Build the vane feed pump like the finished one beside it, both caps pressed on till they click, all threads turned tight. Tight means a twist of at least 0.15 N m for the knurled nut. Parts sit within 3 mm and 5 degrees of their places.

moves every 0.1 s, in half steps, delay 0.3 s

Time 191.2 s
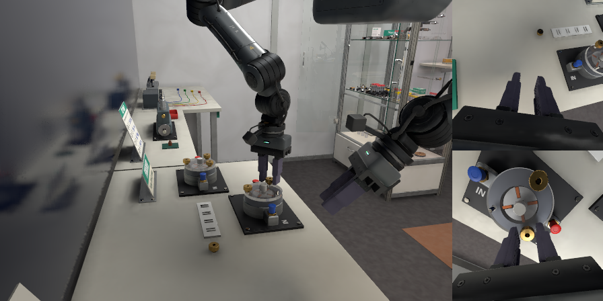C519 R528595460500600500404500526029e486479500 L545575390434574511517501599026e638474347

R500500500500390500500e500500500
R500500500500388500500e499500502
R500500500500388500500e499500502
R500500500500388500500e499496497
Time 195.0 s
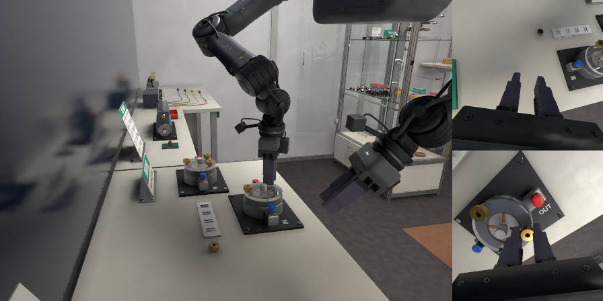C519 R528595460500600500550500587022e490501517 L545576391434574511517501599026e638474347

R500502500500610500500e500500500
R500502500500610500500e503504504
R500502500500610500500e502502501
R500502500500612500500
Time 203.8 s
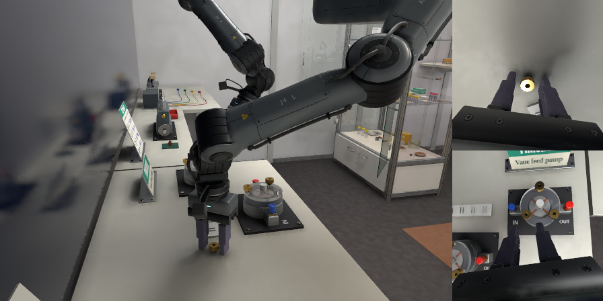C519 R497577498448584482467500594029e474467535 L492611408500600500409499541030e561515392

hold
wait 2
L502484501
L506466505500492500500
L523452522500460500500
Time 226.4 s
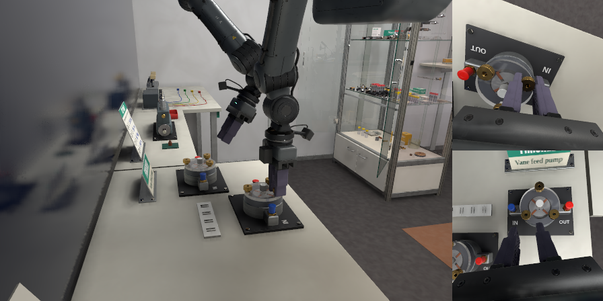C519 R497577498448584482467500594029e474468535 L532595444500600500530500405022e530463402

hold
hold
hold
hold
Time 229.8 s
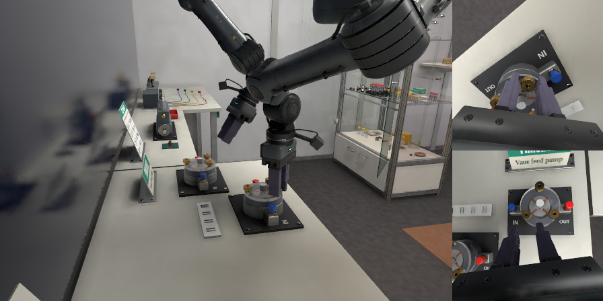C519 R497577498448584482467500594029e474467535 L532595444500600499473499404030e556501380

L500500500500436500500
L498498499500478500500
hold
L500500500
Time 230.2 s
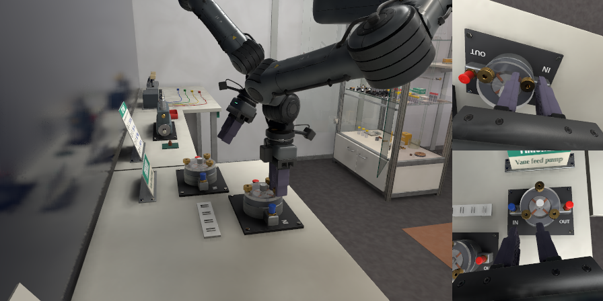C519 R497577498448584482467500594029e474468535 L532595444501600499539499408030e560506380

hold
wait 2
L500500500500548500500
L500500500500594500500
L500500500500610500500e478472496
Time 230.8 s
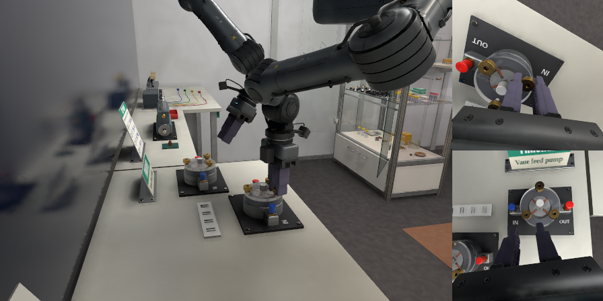C519 R497577498448584482467500594029e474468535 L532595444501600499543499410022e560506380

L500500500500610500500
L500500500500610500500
L499500502500610500500e476468500
L499500502500610500500
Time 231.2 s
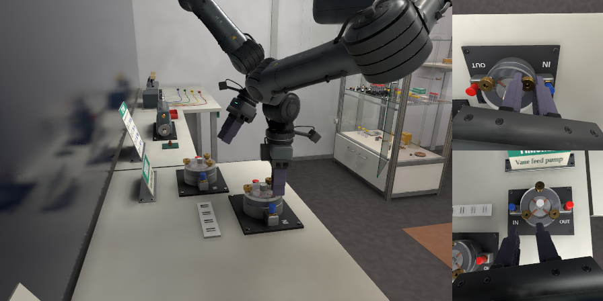C519 R497577498448584482467500594029e474467535 L532595444500600499478499403022e556501380

L499500502500610500500
L501500503500610500500e473468505
L501500503500610500500
L501500503500610500500
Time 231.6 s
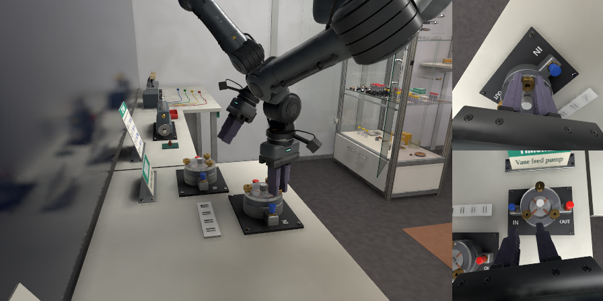C519 R497577498448584482467500594029e474467535 L532595443499600499413499452022e551494380

L501500503500610500500e473464514
L503500504500610500500
L503500504500610500500
L503500504500612500500e473464520
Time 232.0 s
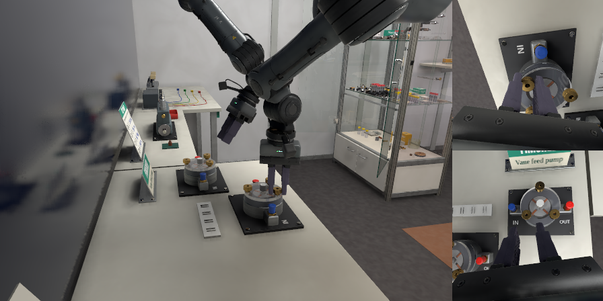C519 R497577498448584482467500594029e474468536 L531595443499600500410499543022e545486381

L503500504500612500500e483476512
L504500502500610500500e496494503
L504500502500610500500e499498502
L504500502500610500500e500500500
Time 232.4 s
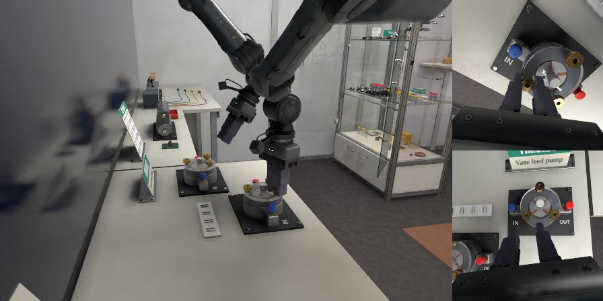C519 R497577498448584482467500594029e474468536 L531595444499600501473499596022e541480385

L504502502500610500500e503506499
L504502502500610500500e499500502
L504502500500610500500e499500502
L504502500500610500500e499502502
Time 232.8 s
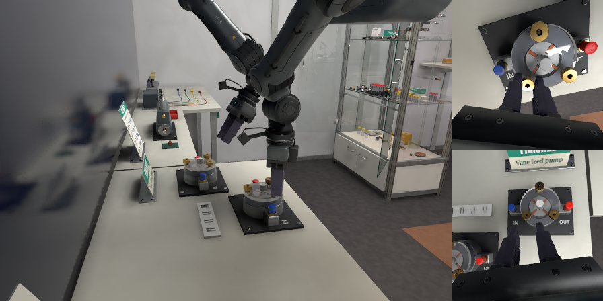C519 R497577498448584482467500594029e474468535 L531595444500600501544499590022e541480385

L504502500500610500500e498500504
L503502499500610500500e499500502
L503502499500610500500e502506501
L503502499500610500500e498500504
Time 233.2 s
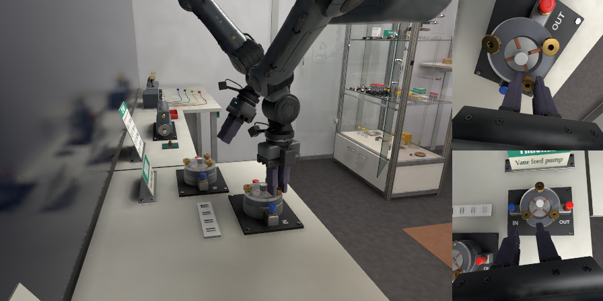C519 R497577498448584482467500594029e474467535 L532595444501600501596499527022e540479386

L503502499500608500500
L501502498500600500500
L500502500500588500500
L502502501500570500500e466450548
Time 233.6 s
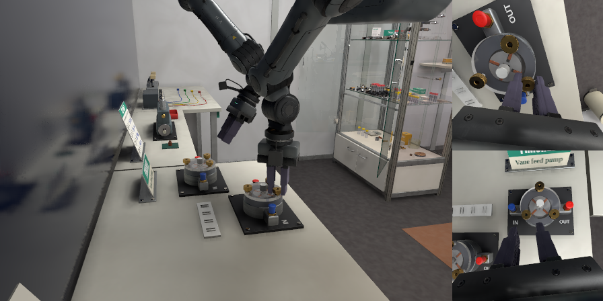C519 R497577498448584482467500594029e474467535 L532595444501600500578499438022e539477387

L500500500500538500500
L500500500498512499500
hold
hold
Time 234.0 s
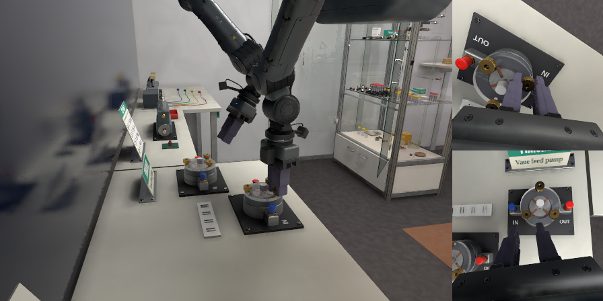C519 R497577498448584482467500594029e474468535 L532595444501600500540499409022e533469395

L500500500500510500500e484474532
L500500500500518500500e473454560
L500500500500514500500
hold
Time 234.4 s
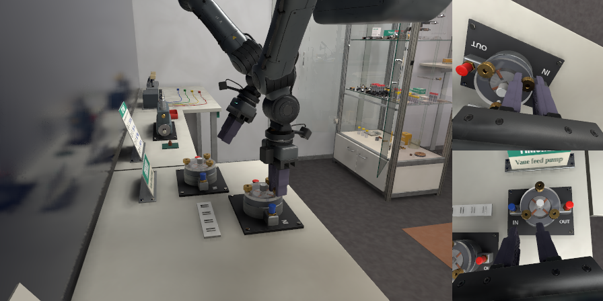C519 R497577498448584482467500594029e474467535 L532595444501600500538499408022e532467397

hold
hold
L500500500500502500510
L500500500500502500508
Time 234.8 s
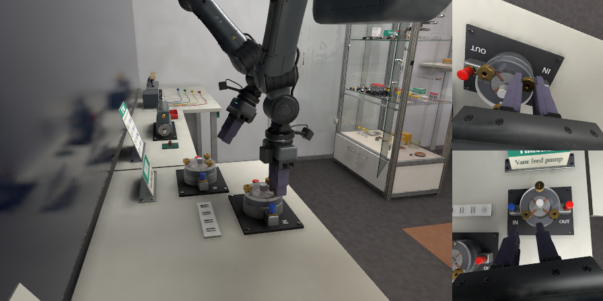C519 R497577498448584482467500594029e474467535 L532595444501600500531499405022e530463402

hold
hold
hold
hold
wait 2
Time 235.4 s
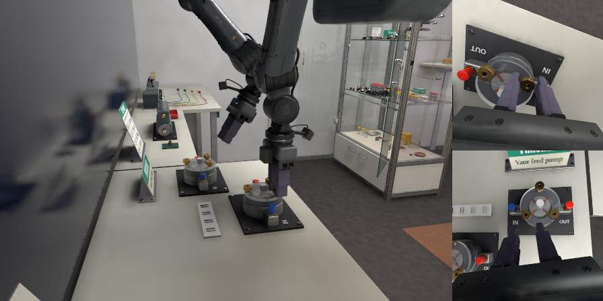C519 R497577498448584482467500594029e474467535 L532595444501600499530499405030e530463402

L500496500500490500500
L500490500500474500500
L500482500500456500500
L502476501500442500500e513506464
L504468497504436495500e527514435
L505464489509434491530e543522410
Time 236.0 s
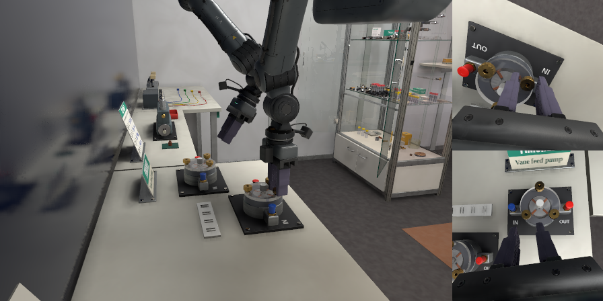C519 R497577498448584482467500594029e474467535 L532593444501600500548499412030e531463399

L508462479518436486500e555512398
Re499496493 L510462478525436485500e570516390
L508462475528436487500e592520387
L508466470531436490500
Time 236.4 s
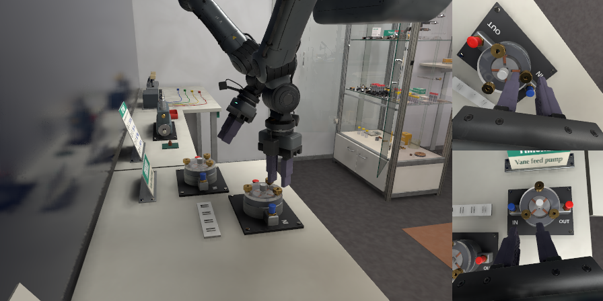C519 R497577498448584482467500594029e474468536 L533586442505600506581499441030e539466381

L507468472531436495500
L505468471531436499500
L504468469531436504500
L501470465532436507500
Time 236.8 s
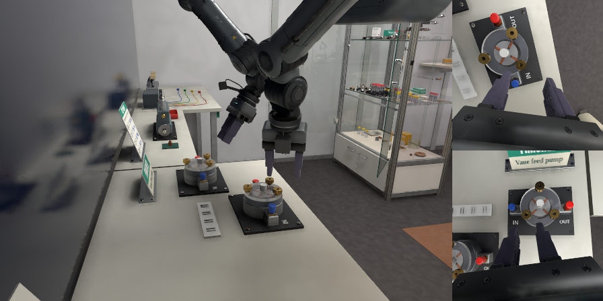C519 R497577498448584482467500594029e474467535 L535577436503594533600500493060e561469358

L500472462531438510500
L501476461525442512500
L502484468517456510500
L500492478512474508500
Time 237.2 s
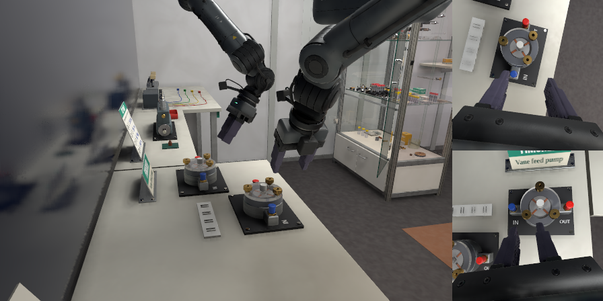C519 R497577498448584482467500594029e474467535 L535570428478584550591500541060e591471344

L499498488506488505500
L500500496
hold
hold
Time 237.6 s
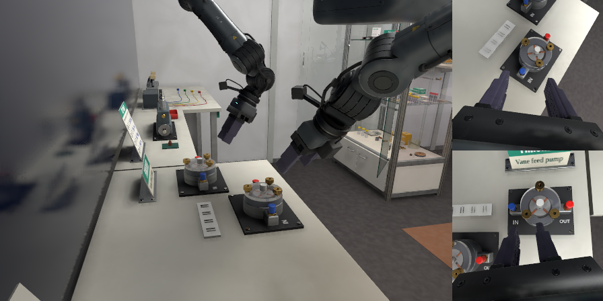C519 R497577498448584482467500594029e474467535 L535568423461577551580500561060e606472342

hold
hold
hold
hold
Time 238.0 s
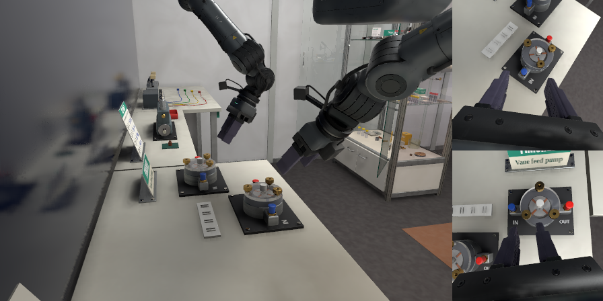C519 R497577498448584482467500594029e474468535 L535568423461577551579500561060e606472342

hold
hold
hold
hold
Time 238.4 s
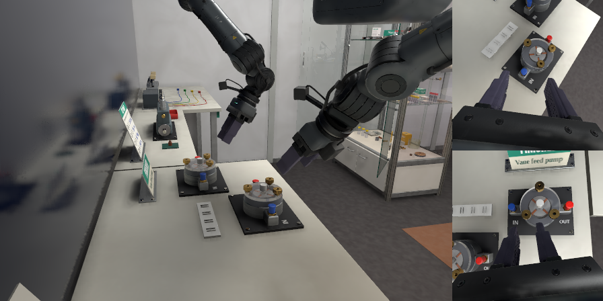C519 R497577498448584482467500594029e474468535 L535568423461577551579500561060e606472342

hold
hold
hold
hold
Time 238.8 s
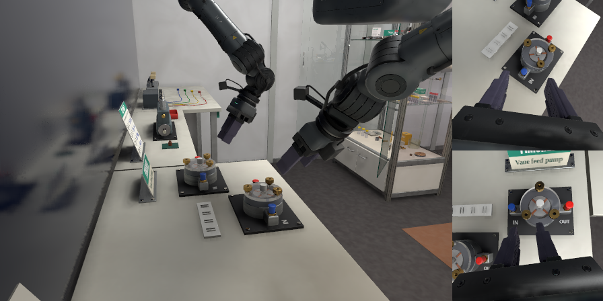C519 R497577498448584482467500594029e474468535 L535568423461577551579500561060e606472342

done
